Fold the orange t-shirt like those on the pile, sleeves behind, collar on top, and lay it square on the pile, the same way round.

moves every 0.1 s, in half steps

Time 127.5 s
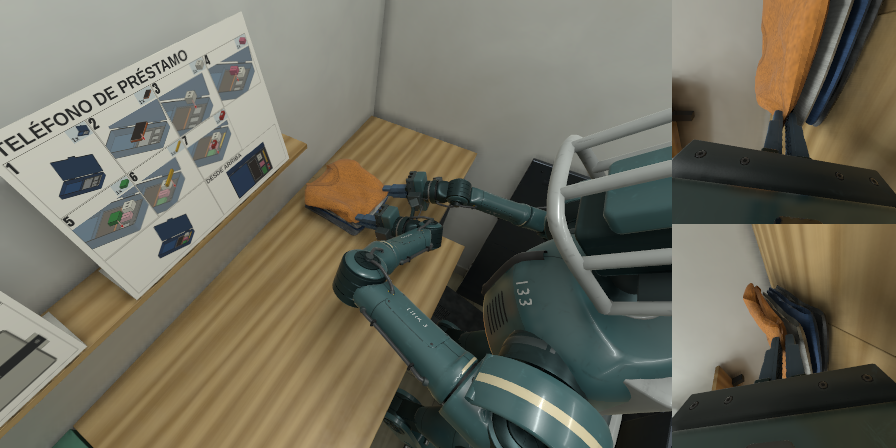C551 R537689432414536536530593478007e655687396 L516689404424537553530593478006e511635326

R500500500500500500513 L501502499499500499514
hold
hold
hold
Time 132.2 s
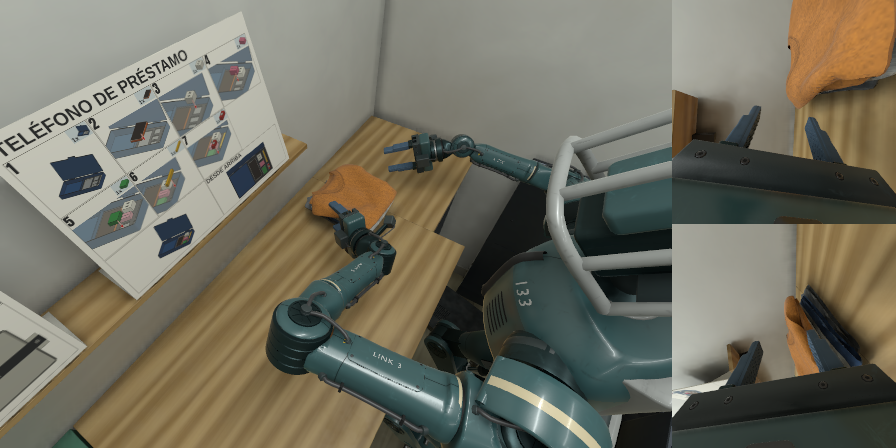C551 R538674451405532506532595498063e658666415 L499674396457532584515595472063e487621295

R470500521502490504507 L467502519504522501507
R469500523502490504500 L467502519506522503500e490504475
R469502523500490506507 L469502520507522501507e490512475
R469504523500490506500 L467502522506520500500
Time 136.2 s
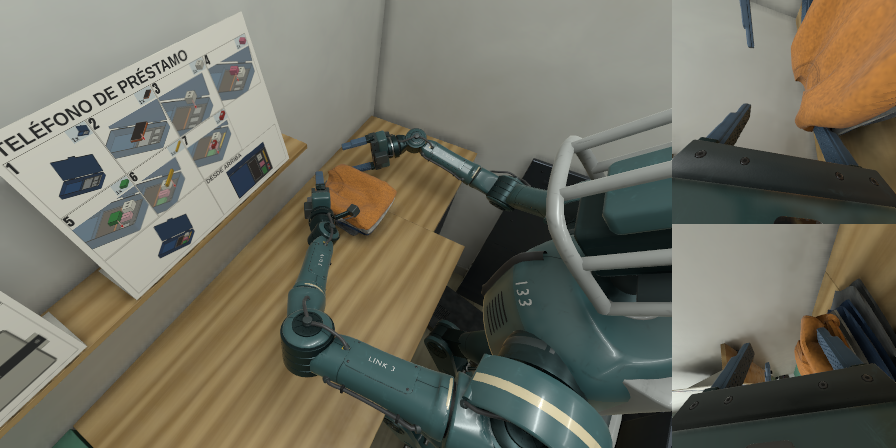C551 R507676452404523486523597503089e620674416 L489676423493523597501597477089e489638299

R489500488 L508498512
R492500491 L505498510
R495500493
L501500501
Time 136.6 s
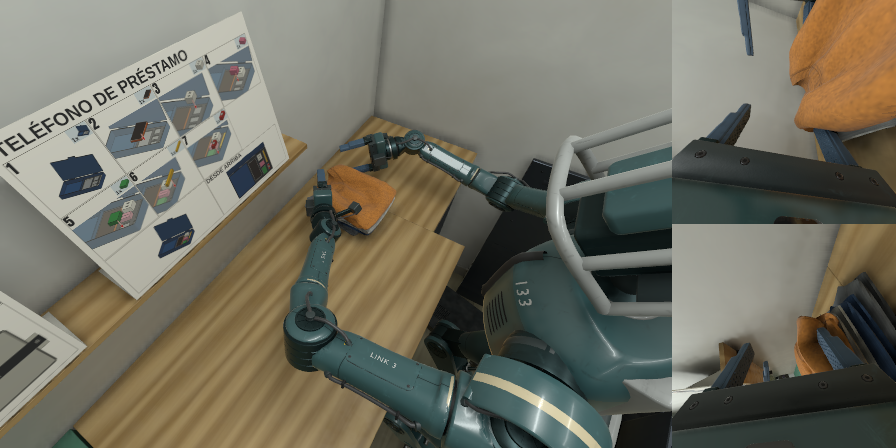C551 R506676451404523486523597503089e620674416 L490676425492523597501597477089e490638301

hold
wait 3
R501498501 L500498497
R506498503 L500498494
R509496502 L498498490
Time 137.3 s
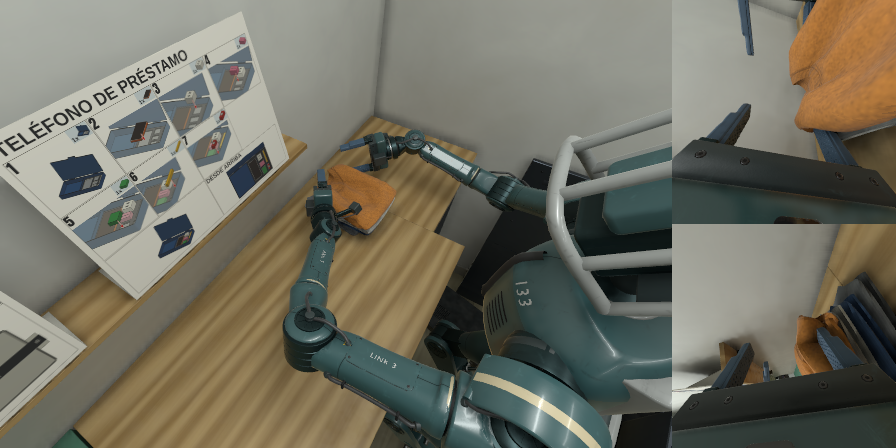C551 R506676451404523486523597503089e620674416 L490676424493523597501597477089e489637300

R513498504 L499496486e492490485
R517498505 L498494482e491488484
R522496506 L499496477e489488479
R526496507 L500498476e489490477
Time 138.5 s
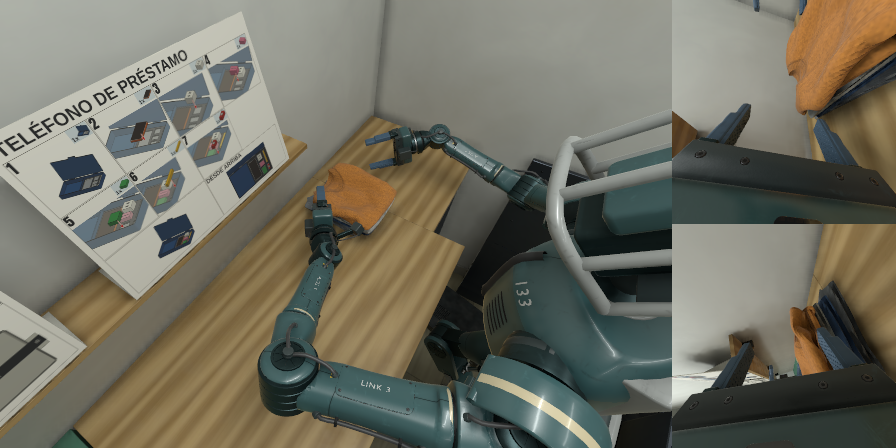C551 R526674455404523486523597503089e636674417 L490674406492523597501597477089e483632284

R507500501 Le498498493
hold
hold
hold
L501502501
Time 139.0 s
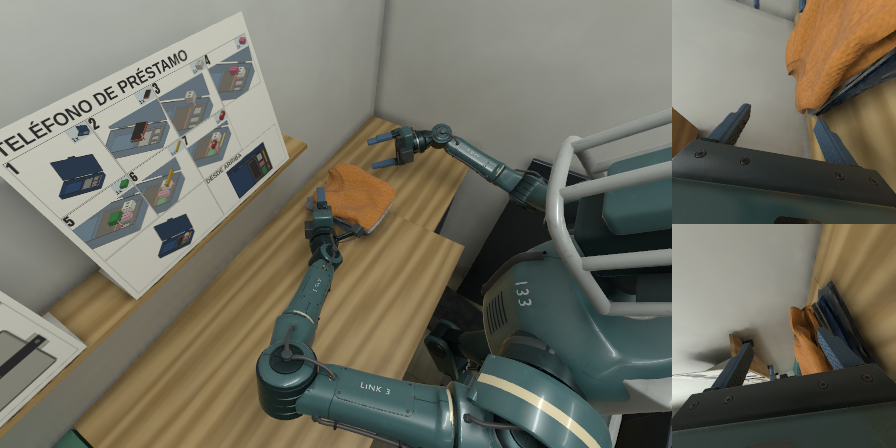C551 R527674456404523486523597503089e637674416 L491674405493523597501597477089e482631283

L502506504
L502510507
L503512508
L505512512
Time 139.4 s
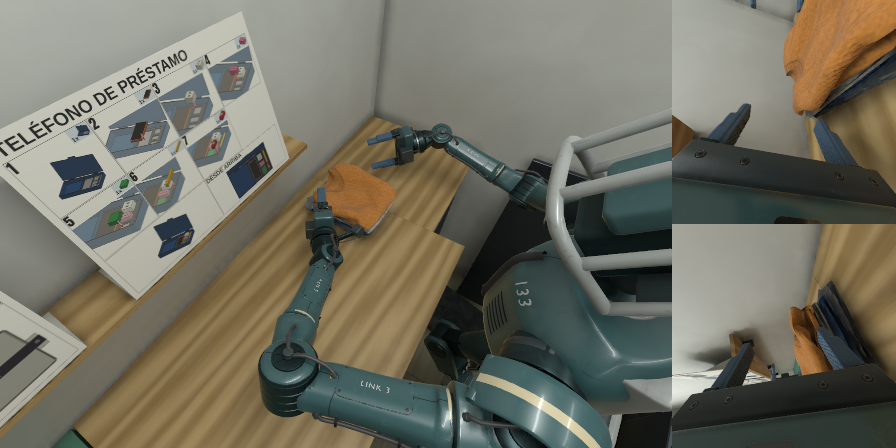C551 R527674456404523486523597503089e637674416 L491675406493523597501597477089e483633284

L507512517
L509506516
L509502516
L510500519
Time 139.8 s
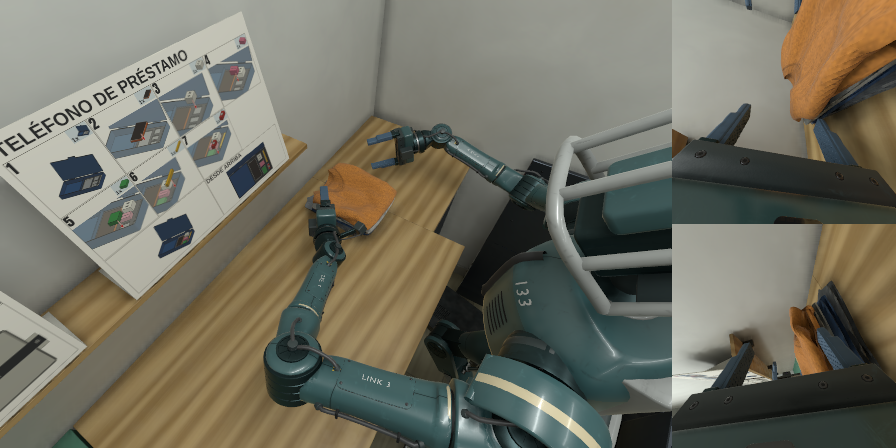C551 R527674456404523486523597503089e637674416 L493677410493523597501597477089e484635288

L511500521
L512498519
L514496520
L512496519e508492521
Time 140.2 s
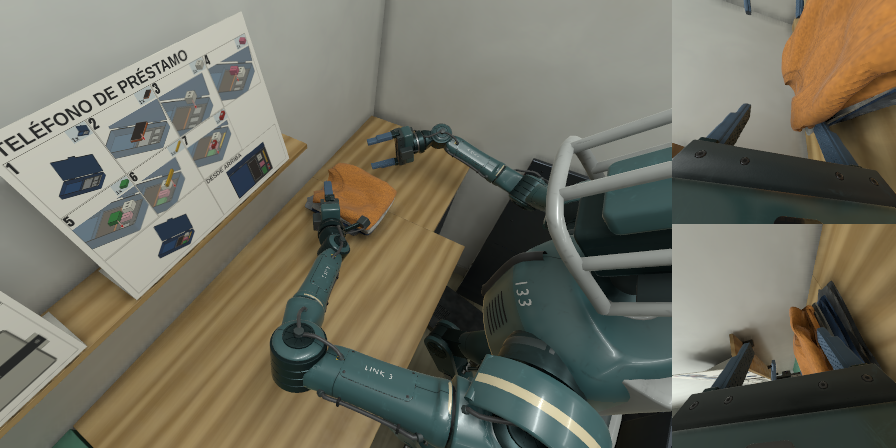C551 R526674456404523486523597503089e637674416 L495677414493523597501597477089e486634293

L511498518e508492521
L508498512e507496517
L505500507e503498508
R500498500 L501498499
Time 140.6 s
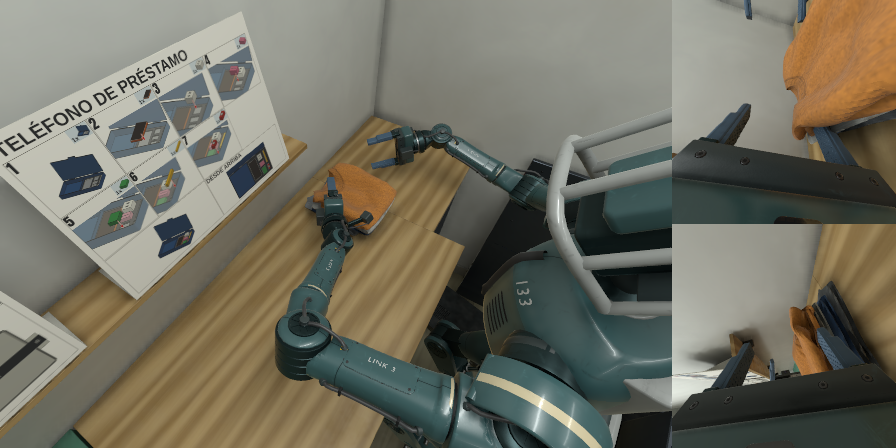C551 R527674456404523486523597503089e637674416 L497676417492523597501597477089e487633296

R500498500500502500500 L501500493
R499496501 L499498483
R499494501500504500500 L497500476
R499490501 L494498473
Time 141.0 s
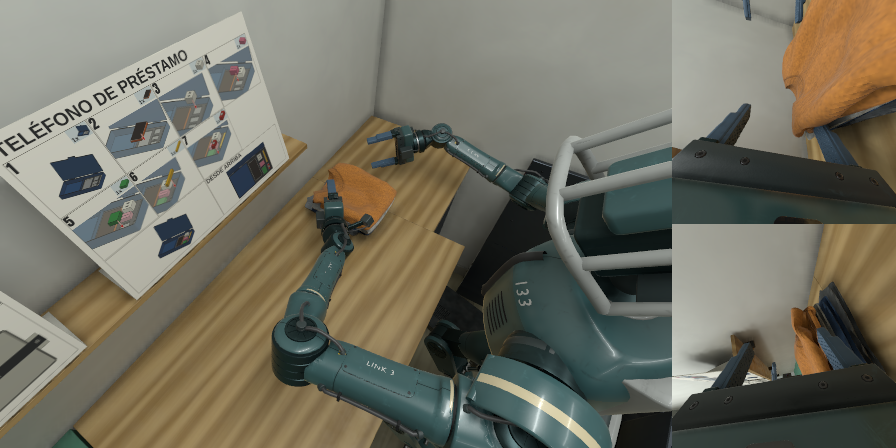C551 R526673456403523488523597503089e637673417 L497676414492523597501597477089e486633293

R499490501500506500500 L496496475
R499486501500506500500 L496496478
R499486501500506500503 L496494483500500500503
R496484504500506500500 L497490492501496499500
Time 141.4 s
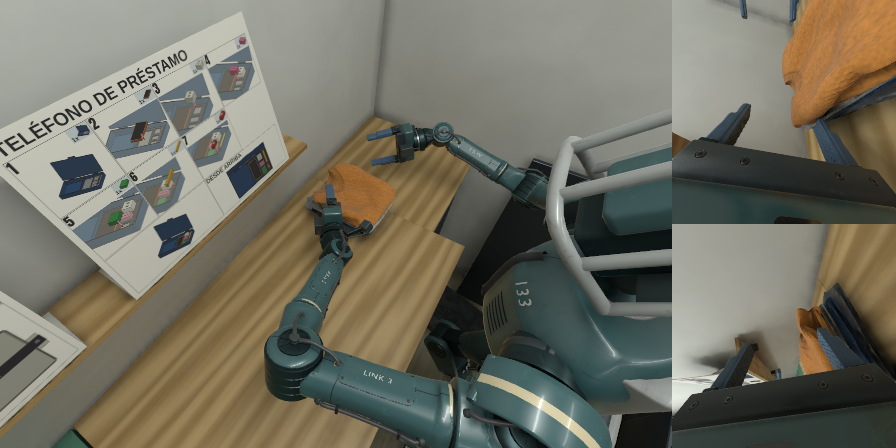C551 R526670456403523492523597502092e638672417 L496675409492523597501597477092e484632289

R493482502500508500503 L494486497501490499503
R490478502500510500500 L493478502500486500500
R485476502500510500503e500494503 L490466505500482500503e508450521
R480474501500510500500 L488462508500480500500
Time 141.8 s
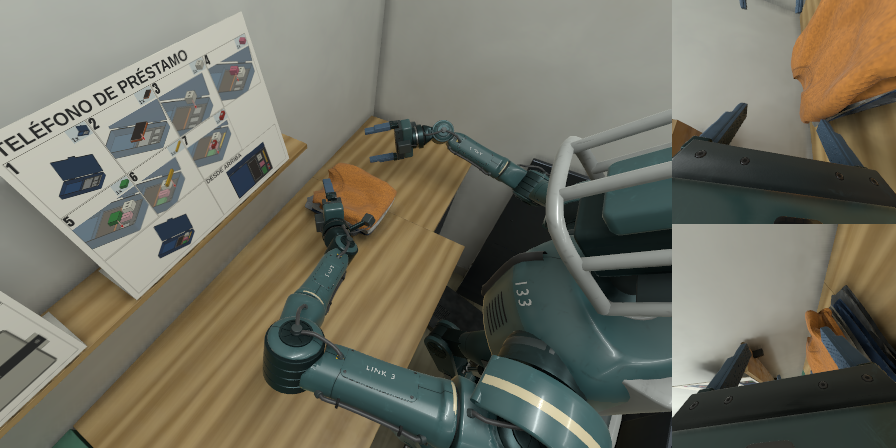C551 R524666457403523499523597500098e638671418 L495670409483522596504598478098e485625291

R476474500500510500500 L485462508500480500500
R474482499500510500500 L486468509500480500500
R474488499500512500504 L485476511500480500504
R474492499500514500500 L485486514500478500500
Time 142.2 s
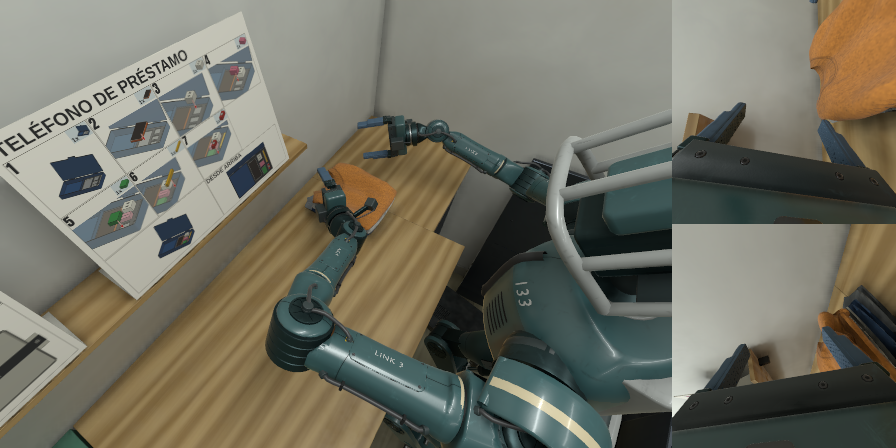C551 R518661457403523507523597498102e636669420 L491663411468522592507598479102e487618296

R474494499499514501500 L485492514500476500500
R473496500499514501500 L487494518500476500500
R472496499500516500504 L489496525500476500504e528494547
R470498495500516500500 L489496530500476500500
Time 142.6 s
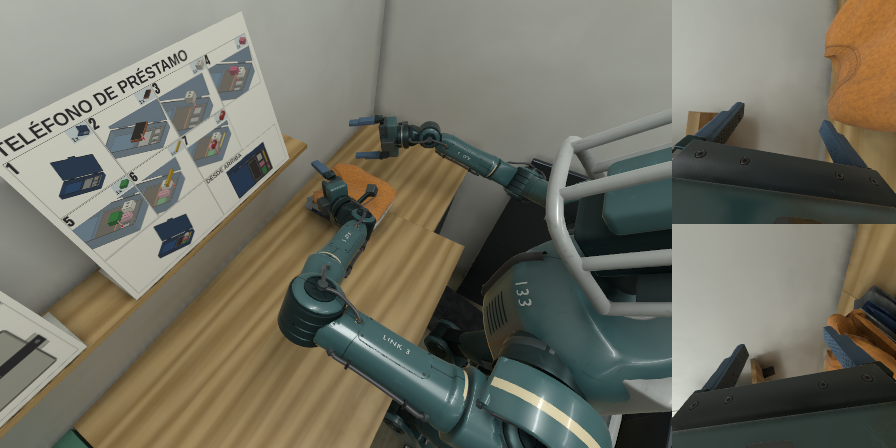C551 R512660456404523518522597496106e631669420 L488662415452522585511597481106e492616305

R469498496500516500500 L490496532500476500500
R466498496500516500500 L491498535500476500500
R466496496500516500504 L492498536500478500504
R470498497500516500500 L493498534500480500500
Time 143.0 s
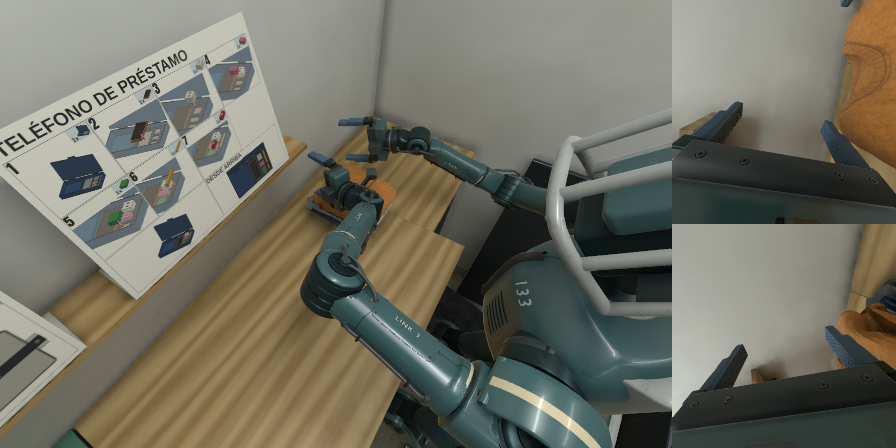C551 R504660455407523529521597493110e622674416 L486661423438522575514597483110e500618316

R474500496500512500500 L495498530500482500500
R481502497500508500500 L497500521500486500500
R489500498500506500500 L499500513500492500500
R494500500
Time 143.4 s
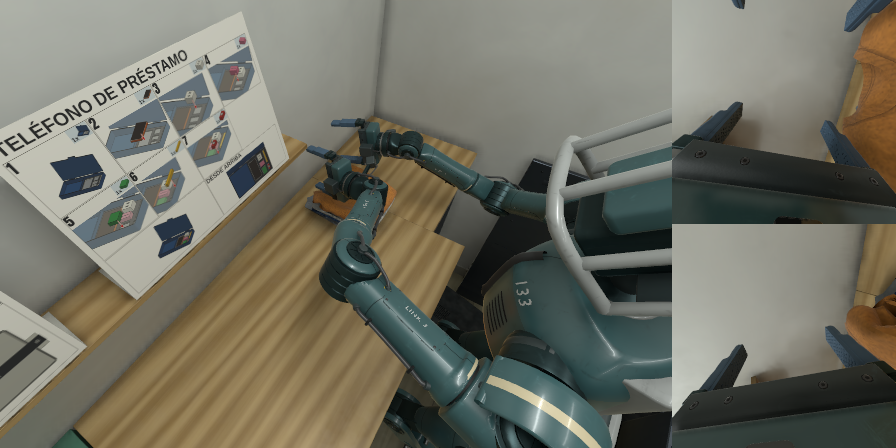C551 R500660454409523536521597491110e615676413 L485661428430522568516597484110e506621323

L499500501
hold
hold
R501502499 L500502500
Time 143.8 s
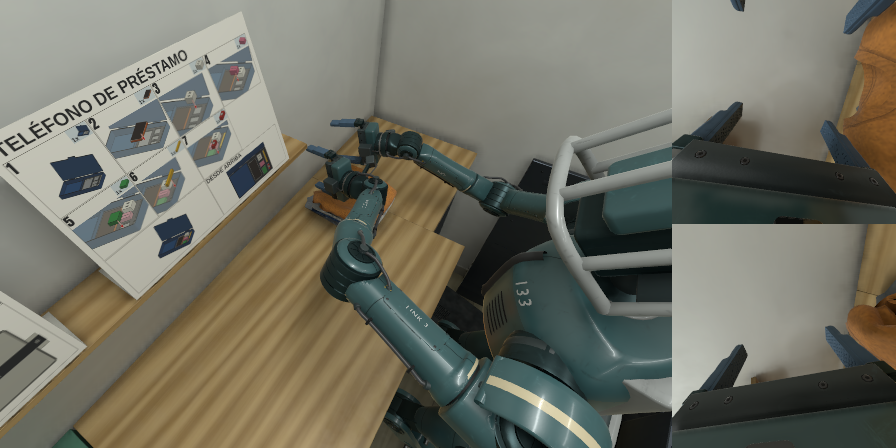C551 R500660454410523536521597491110e615676413 L485661428430522568516597484110e506621323

R501506499 L500506500
R500512500 L500512500
R499518501 L501516501
R499524499 L501520501
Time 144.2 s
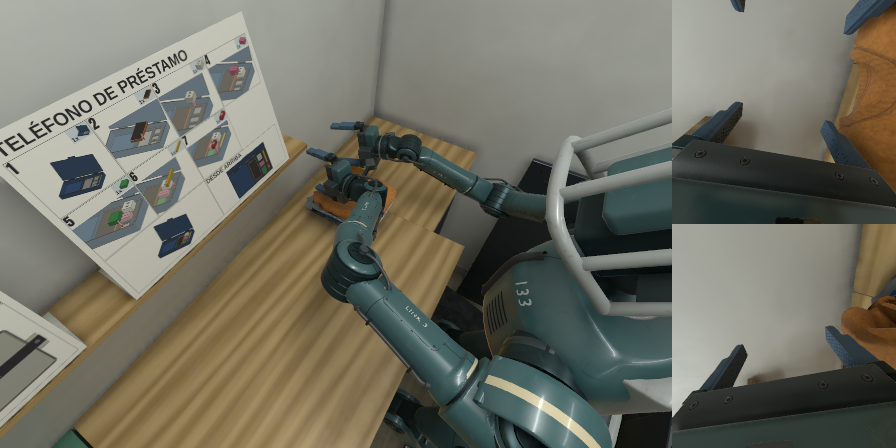C551 R500663454410523536521597491110e616677412 L485664428430522568516597484110e506623323

R500526500 L500522500e504508504
R500526500 L499524499e504508504
R500526500 L500524500
R500526500 L500524500
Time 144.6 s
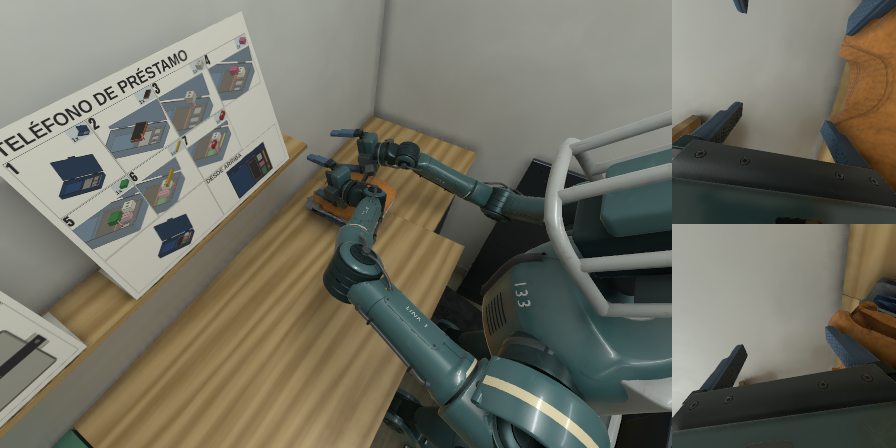C551 R500669454410523536521597491110e616680411 L485669428430522568516597484110e507626324

R500524500 L500522500
R500524500 L500520500
R500520500 L500520500
R500516500 L500514500
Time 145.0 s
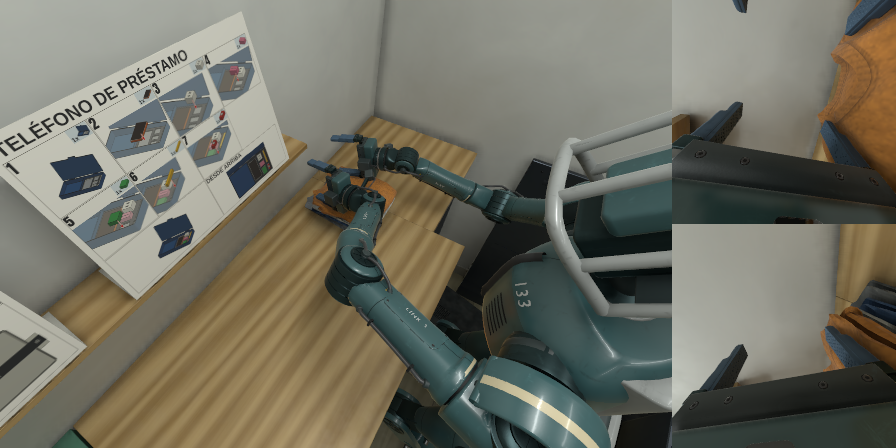C551 R500673454409522536521597492110e617681410 L485673428430522568516597484110e508629324

R499512501 L500508500
R499508501
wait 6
L500502500
R500500500 L500500500
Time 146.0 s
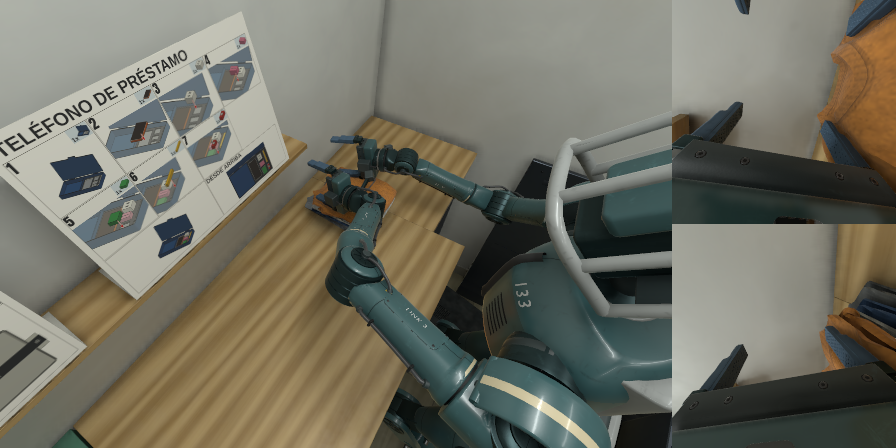C551 R500674454409522536521597492109e617681410 L485674428430522568516598485109e508629324

R500494500 L499494501
R499490501 L499488501
R499484501 L500482500
R500480500 L500478500
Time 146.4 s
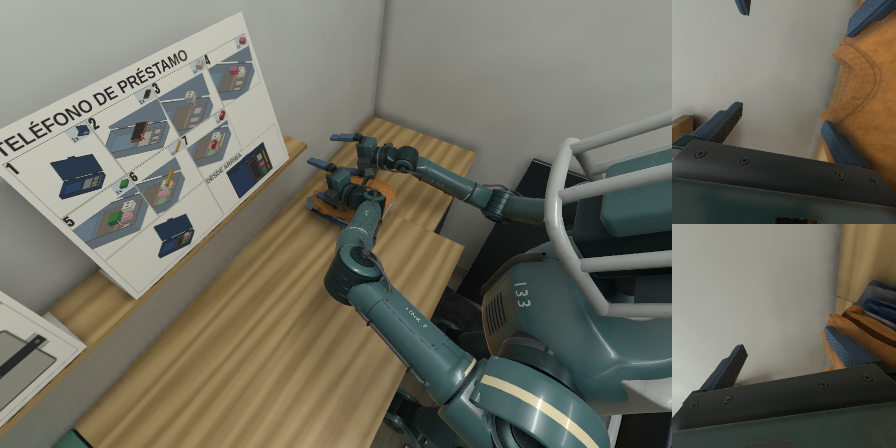C551 R500672454410523536521597491110e617681410 L485671428430522568516597484110e507628324

R503476500 L500478500
R503474500 L501478499
R507470495 L507472495e497476497
R512466492 L511468494e497470495
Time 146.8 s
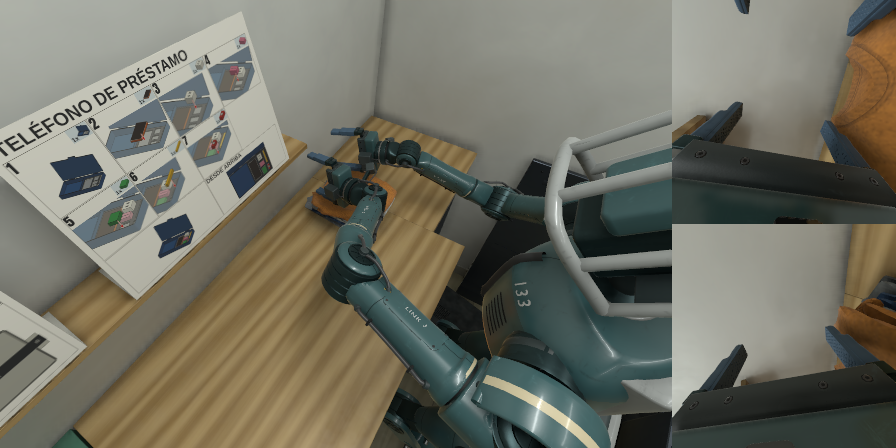C551 R500666454410523536521597491110e617679412 L485666428430522568516597484110e507624323

R519468488 L515472489
R522474485 L518476486
R524484482 L522484485
R529492480 L527494481
